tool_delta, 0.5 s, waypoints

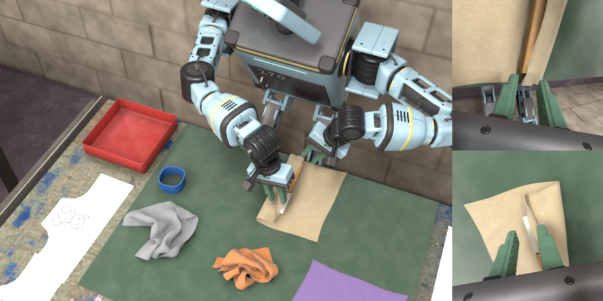R 98 1230 896, 21 97 -10, -87 23 44, 25. L 200 1233 1042, -42 88 21, -80 -47 38, 25. Base. Camera 2158, -3 75 66, 100 3 0

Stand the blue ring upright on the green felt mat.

R500505494499498494506 L504493484504500500512
